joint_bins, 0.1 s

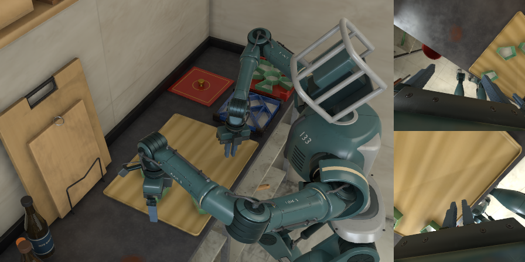R joints 104 49 -117 133 -99 69 148, 339 -167 76, 8 4 -100, -90 -42 -9, 13. L joints 115 40 -103 80 108 -97 38, 523 246 271, 0 0 -100, 0 -100 0, 110. Torso joints 320. Base. Camera 311 1091 1301, 9 -74 -66, -99 -12 0

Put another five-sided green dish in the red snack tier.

125 109 133 116 132 126 119 31 128 128 128 128 128 128 128 255 128 128 128 128
